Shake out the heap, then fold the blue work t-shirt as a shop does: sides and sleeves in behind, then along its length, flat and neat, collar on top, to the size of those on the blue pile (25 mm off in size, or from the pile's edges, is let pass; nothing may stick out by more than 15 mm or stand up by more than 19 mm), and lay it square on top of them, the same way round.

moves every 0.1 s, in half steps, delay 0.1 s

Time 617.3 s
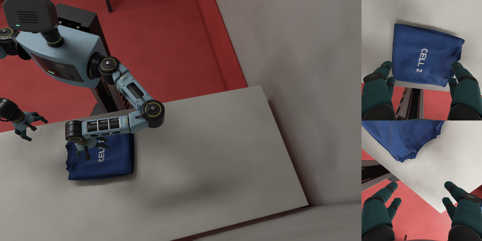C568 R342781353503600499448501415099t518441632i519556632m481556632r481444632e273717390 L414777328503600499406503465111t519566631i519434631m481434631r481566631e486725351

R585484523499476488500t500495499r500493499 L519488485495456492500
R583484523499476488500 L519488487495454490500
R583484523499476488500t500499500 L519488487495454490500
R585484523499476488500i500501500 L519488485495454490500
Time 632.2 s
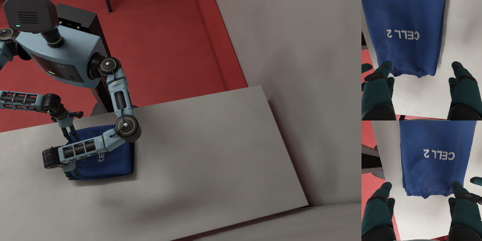C568 R386788357512598487516485402112t518434631i519565632m481565632r481434631e304718370 L395788313504599513516512402111t519566631i519434631m481433631r481566631e462728336

R523486516500498494500 L530484500502500494500
R523484516500500494500 L530484500502502494500
R521484515501500492500 L530484500502502494500
R521484515 L530484500502502494500
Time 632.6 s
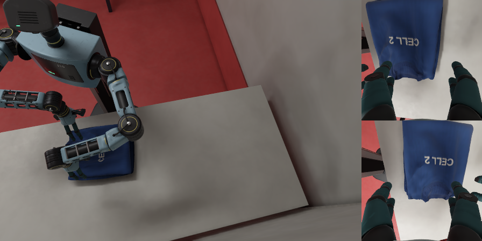C568 R390786359516598488516485402112t518434631i519565632m481565632r481434631e306717369 L400786312507599514516513402111t519566631i519434631m481433631r481566631e464727337

R521486515500498494500e506492498 L530484500502500494500
R523486516500498494500 L530484500502500494500
R523484516501498492500 L532484500502500494500
R523484516 L530484500502500494500
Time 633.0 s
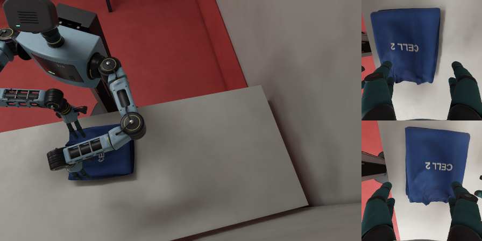C568 R393784361519597488516485402112t518434631i519565632m481565632r481434631e307717369 L405783312510598515516514402111t519566631i519434631m481433631r481566631e467726338

R521484515501500492500 L530484500502500494500
R521486515 L530484500502500494500
R521486515500500494500 L528486502
L520488501502500496500
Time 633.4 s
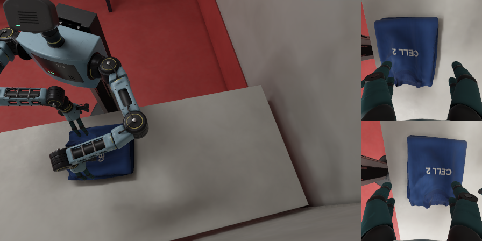C568 R397781363522597488516485402112t518434631i519565632m481565632r481434631e309716368 L410781312513598517516514402111t519566631i519434631m481433631r481566631e469725340

R508492506
R502496504 L504496502
hold
hold
